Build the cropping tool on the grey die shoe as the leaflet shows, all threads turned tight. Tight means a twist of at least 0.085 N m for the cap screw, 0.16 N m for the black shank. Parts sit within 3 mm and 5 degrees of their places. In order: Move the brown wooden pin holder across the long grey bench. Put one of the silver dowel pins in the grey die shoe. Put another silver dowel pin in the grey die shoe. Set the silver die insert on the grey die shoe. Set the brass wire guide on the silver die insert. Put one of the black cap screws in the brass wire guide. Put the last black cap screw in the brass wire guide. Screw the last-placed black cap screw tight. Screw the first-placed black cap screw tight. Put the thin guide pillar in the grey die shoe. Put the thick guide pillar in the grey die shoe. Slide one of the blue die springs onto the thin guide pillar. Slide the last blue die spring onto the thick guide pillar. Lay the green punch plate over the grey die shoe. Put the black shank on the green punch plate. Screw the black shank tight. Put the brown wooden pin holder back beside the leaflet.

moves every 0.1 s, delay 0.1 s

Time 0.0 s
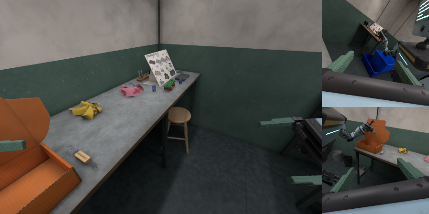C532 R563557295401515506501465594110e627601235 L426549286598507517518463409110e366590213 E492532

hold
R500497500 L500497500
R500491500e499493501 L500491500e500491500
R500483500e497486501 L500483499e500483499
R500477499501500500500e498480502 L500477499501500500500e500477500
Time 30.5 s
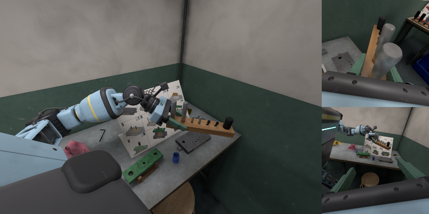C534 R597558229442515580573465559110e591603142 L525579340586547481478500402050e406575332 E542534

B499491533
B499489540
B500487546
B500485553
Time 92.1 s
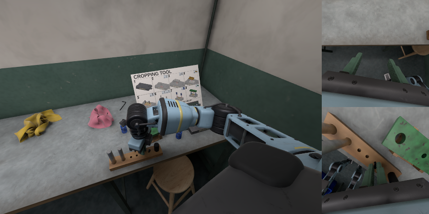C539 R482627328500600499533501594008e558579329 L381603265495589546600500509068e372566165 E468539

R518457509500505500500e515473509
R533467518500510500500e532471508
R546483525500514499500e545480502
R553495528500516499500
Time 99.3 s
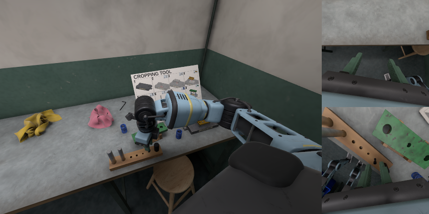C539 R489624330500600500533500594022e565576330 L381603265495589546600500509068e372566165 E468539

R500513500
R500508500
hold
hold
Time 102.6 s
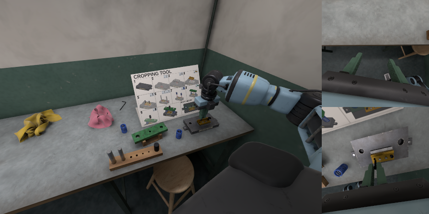C539 R558616368500600500596500530008e612560315 L381602265495589546600500509068e372565165 E468539

hold
R500501501
R499503501
R498505502
R499506502
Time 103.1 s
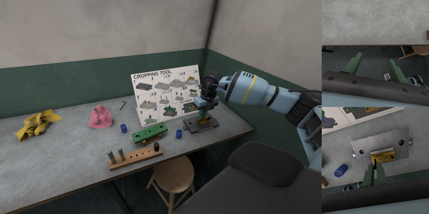C539 R558616369500600500595500530008e612560315 L381602265495589546600500509068e372565165 E468539

R500506501
R500505500
R500505500
R500507500
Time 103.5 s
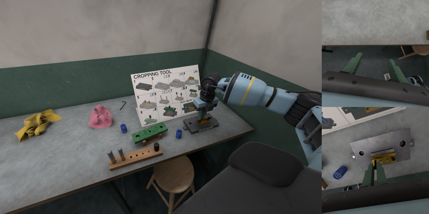C539 R558618370500600500596500530008e611561315 L381602265495588546600500509068e372566165 E468539

R500500500
hold
hold
hold
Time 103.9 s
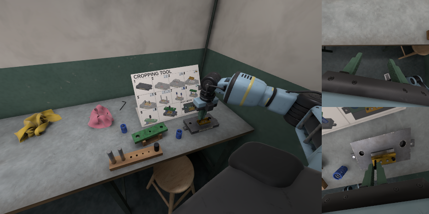C539 R558618369500600500595500530008e611561315 L381603265495589546600500509068e372566164 E468539

hold
hold
R500496500
R500492500
R500493500
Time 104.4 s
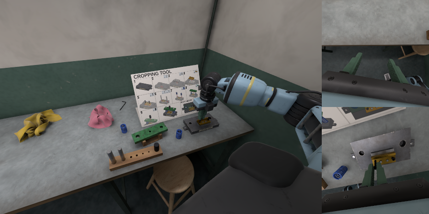C539 R558618369500600500595500530008e611561315 L381602265495589546600500509068e372565165 E468539

R500497500
hold
hold
hold
R500502500
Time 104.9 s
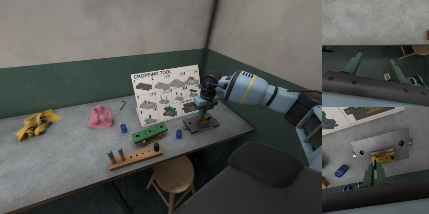C539 R558616369500600500595500530008e611560315 L381602265495589546600500509068e372565165 E468539

R500505501
R500506501
R500506500
R500506500
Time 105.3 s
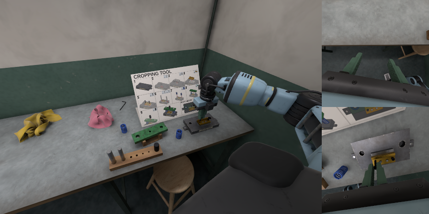C539 R558618370500600500595500530008e611561315 L381602265495589546600500509068e372565165 E468539

R500506500
R500500500
hold
hold
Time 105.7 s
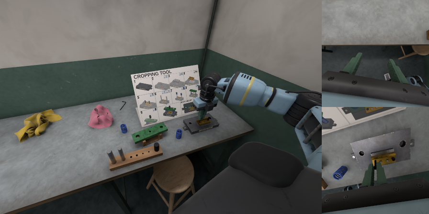C539 R558618370500600500595500530008e611561315 L381603265495589546600500509068e372566165 E468539

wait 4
R500501500
R500503500500500501500
hold
hold
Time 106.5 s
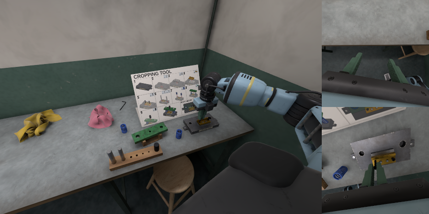C539 R558618370499600500596501530008e611561315 L381602265495588546600500509068e372566165 E468539

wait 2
R500503501
hold
R501503500
R501503499
R500503499
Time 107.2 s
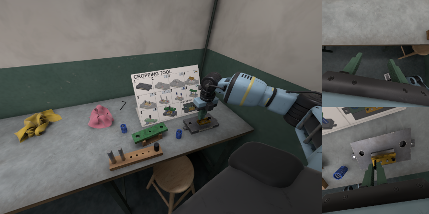C539 R558618370499600500595501530008e612561315 L381603265495589546600500509068e372566165 E468539

hold
R499502500
R498503500
hold
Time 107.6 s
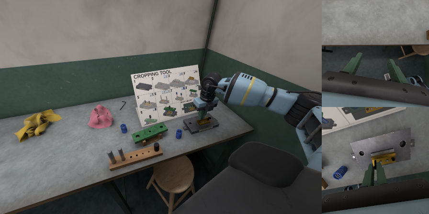C539 R558618370500600500596500530008e611561315 L381602265495589546600500509068e372566165 E468539

R498503501
R499502502
R499503502
R500503502
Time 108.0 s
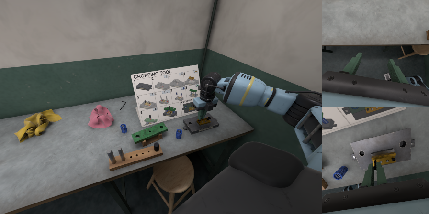C539 R557618370500600499596501530008e611561315 L381602265495589546600500509068e372566165 E468539

R501503502
R502502501
R503503500
R503503499
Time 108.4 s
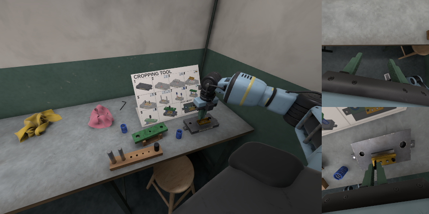C539 R558618370499600500595501530008e611561315 L381603265495589546600500509068e372565165 E468539

R503503498
R502502498
R502502498
R501503500
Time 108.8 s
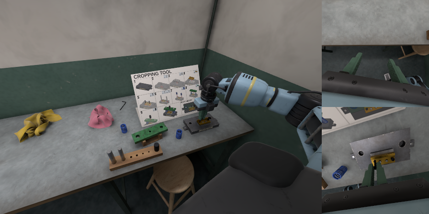C539 R558618369499600500595501530008e612561315 L381602265495589546600500509068e372566165 E468539

hold
R500503501
hold
hold
R500503500
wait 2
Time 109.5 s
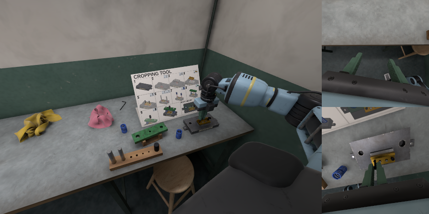C539 R558618369499600500596501530008e612561315 L381602265495589546600500509068e372566165 E468539

hold
R499502500
R498502499
R497503499
hold
R496502500
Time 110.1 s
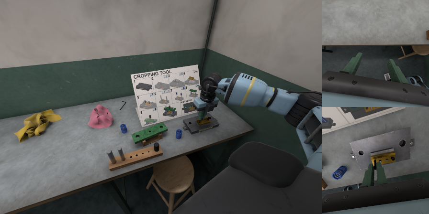C539 R558618369500600500596500530008e612561315 L381602265495589546600500509068e372566165 E468539

R496502500
R496503501
hold
R500502501
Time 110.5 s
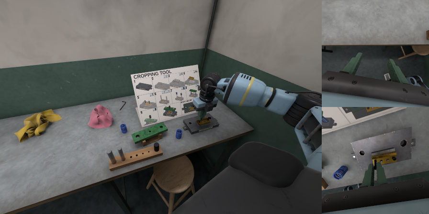C539 R557618369500600500596500530008e611561315 L381602265495588546600500509068e372566165 E468539

hold
hold
R500503500
hold
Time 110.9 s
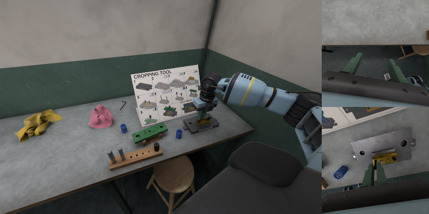C539 R557618369499600500595501530008e611561315 L381602265495588546600500509068e372566165 E468539

R500503502
hold
R499502503
R500502504
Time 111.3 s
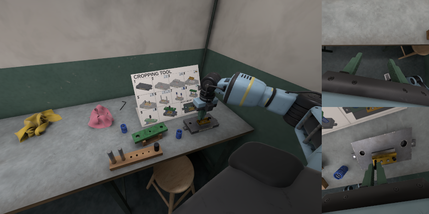C539 R557618370499600499596501530008e611561316 L381602265495588546600500509068e372566165 E468539

R500503504
hold
R501503501
R502503501
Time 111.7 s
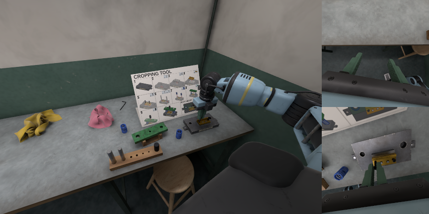C539 R557618370499600499596501530008e611561316 L381602265495588546600500509068e372566165 E468539

R503502501
hold
R503503500
R503503500
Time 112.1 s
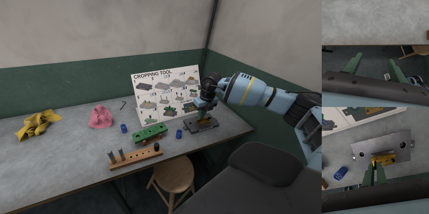C539 R558618370499600500595501530008e611561315 L381602265495589546600500509068e372566165 E468539

R503503500
R503503499
R503503498
R503502499
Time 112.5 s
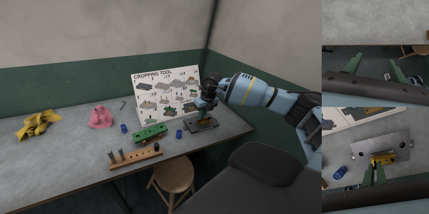C539 R558618370499600500595501530008e612561315 L381603265495589546600500509068e372566165 E468539

R503502499
R501503499
hold
hold
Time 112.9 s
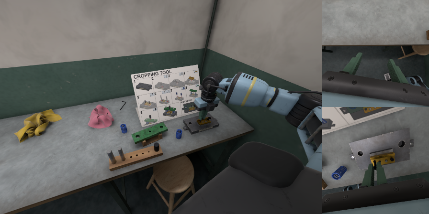C539 R559619370499600500596501530008e612561315 L381602265495588546600500509068e372566165 E468539

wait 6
R499502500
hold
R498503499
hold
R498502498
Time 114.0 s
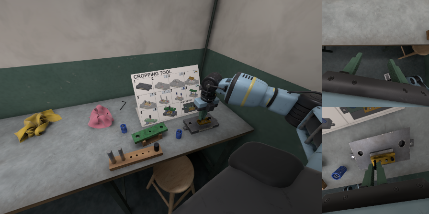C539 R558619369500600500596500529008e612561315 L381602265495589546600500509068e372566165 E468539

R497502498
hold
R498503499
R497502500
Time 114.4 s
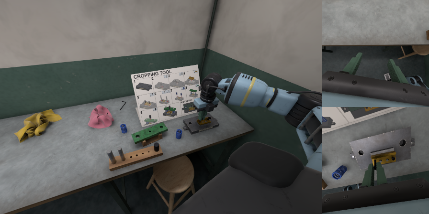C539 R558619369500600500596500530008e612561315 L381602265495589546600500509068e372565165 E468539

R497502500
R497503500
R497502501
hold
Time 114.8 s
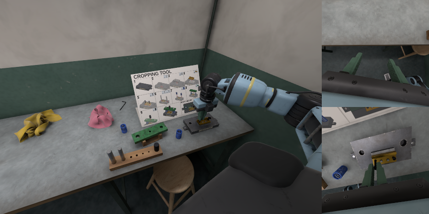C539 R557619369500600500596500530008e611561315 L381602265495588546600500509068e372566165 E468539

R498502502
R497502502
R497503503
R498502503
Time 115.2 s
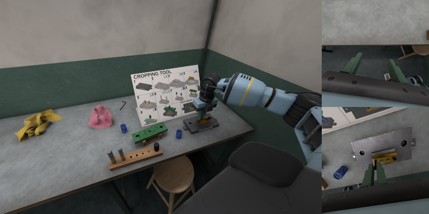C539 R557619369500600499596500530008e611561315 L381602265495588546600500509068e372566165 E468539

hold
R498503503
R499502503
R500502502
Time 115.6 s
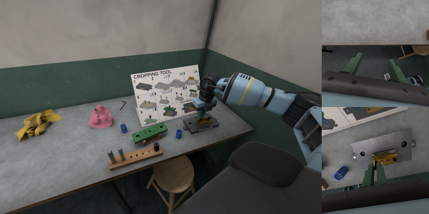C539 R557619370500600499596500530008e610562316 L381602265495588546600500509068e372566165 E468539

R501503502
hold
R502502501
R503502502
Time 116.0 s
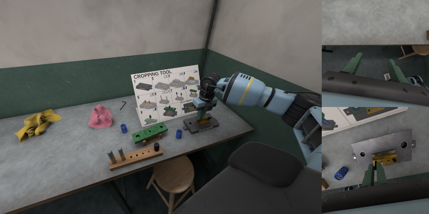C539 R557619370499600499595501530008e610561316 L381602265495588546600500509068e372566165 E468539

R503503501
R503503501
R504503500
hold
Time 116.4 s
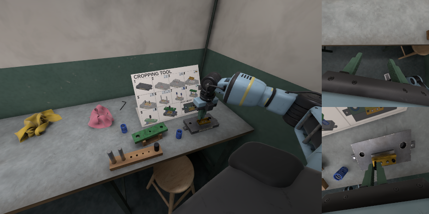C539 R558619371499600500595501530008e611561315 L381602265495588546600500509068e372566165 E468539

R503502499
hold
R502503499
R502503499
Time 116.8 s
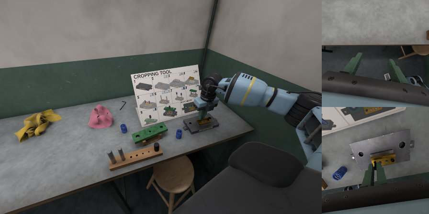C539 R558619370499600500595501530008e612561315 L381602265495589546600500509068e372566165 E468539

R502503498
R501502498
R501502499
R501503500
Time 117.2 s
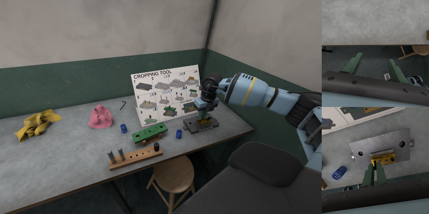C539 R558619370499600500595501530008e612561315 L381602265495589546600500509068e372566165 E468539

hold
R501504501
hold
R501503500
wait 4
R500502499
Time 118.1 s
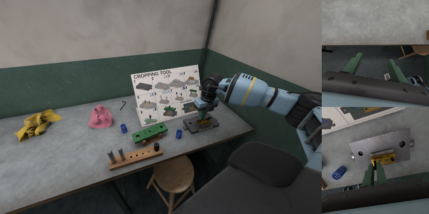C539 R558619370499600500595501530008e612561315 L381602265495589546600500509068e372566165 E468539

R499503499
R499503499
R498502498
R497502499
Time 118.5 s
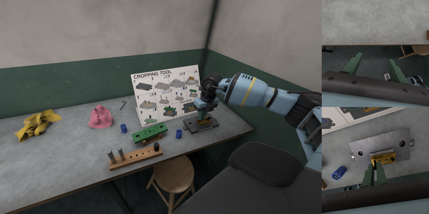C539 R558619369500600500596500530008e612561315 L381602265495589546600500509068e372566165 E468539

R496502501
R498501502
R499501502
R500502501500500500500
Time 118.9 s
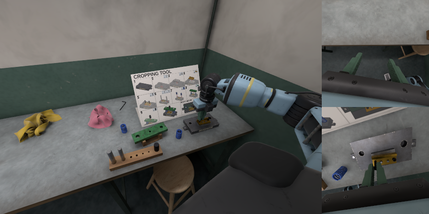C539 R557620369500600499595501530008e611562315 L381602265495589546600500509068e372565165 E468539

R500503500
R500503500
R500502500
R500503500
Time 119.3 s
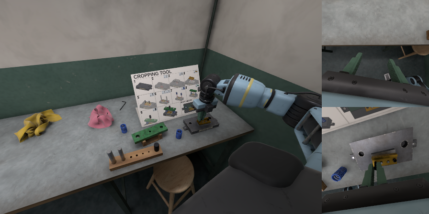C539 R557621369500600499596500530008e611562315 L381602265495589546600500509068e372565165 E468539

R500503500
R500504500499500499500
hold
R501505500
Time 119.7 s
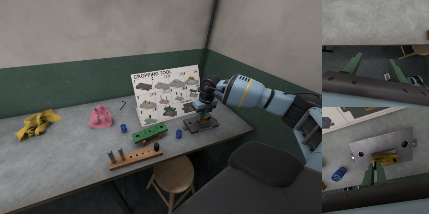C539 R557621370500600499596500530008e611562316 L381602265495588546600500509068e372566165 E468539

R501504500
hold
R501503500
hold
R500500501500500500500
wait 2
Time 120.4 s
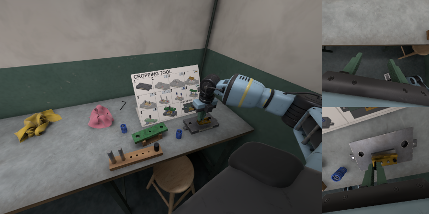C539 R557621369500600498596500530008e610562315 L381602265495589546600500509068e372566165 E468539

R500501500
hold
R500502500
R500504500
R500507500
R500509500
R500500501
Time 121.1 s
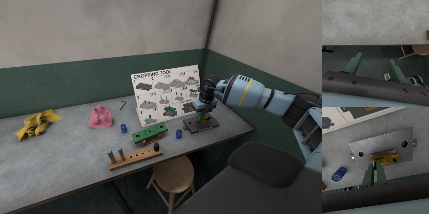C539 R557621370500600499596500529008e610562316 L381602265495588546600500509068e372566165 E468539

hold
hold
hold
R500501500
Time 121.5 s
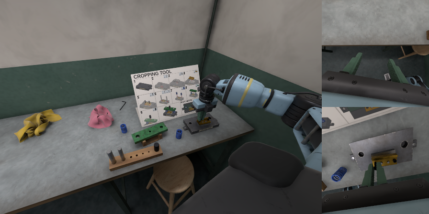C539 R557621369500600498596500530008e610562315 L381602265495589546600500509068e372565165 E468539

hold
R500499500
R500495500
R501490500501500500500
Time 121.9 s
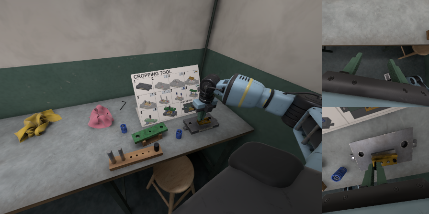C539 R557620369500600498596500530008e610562315 L381602265495589546600500509068e372565165 E468539

R501488500
R501490500501500501500
R500495500
R500498500500500500500
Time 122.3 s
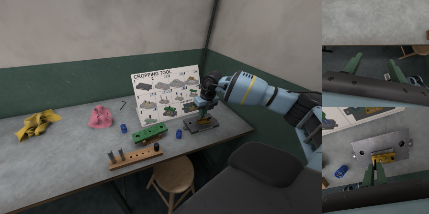C539 R558616369500600500595500530008e612561315 L381602265495589546600500509068e372565165 E468539

hold
hold
R500501500
R500503500
R500506500
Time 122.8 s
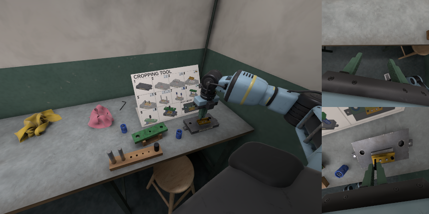C539 R558616370500600500595500530008e611561315 L381602265495589546600500509068e372565165 E468539

R500506500
R500506500
R500506500
R500506500
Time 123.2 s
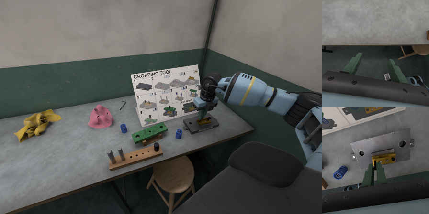C539 R558619370500600500595500530008e611561315 L381602265495589546600500509068e372565165 E468539

R500506500
R500506500
R500506500
R500500500
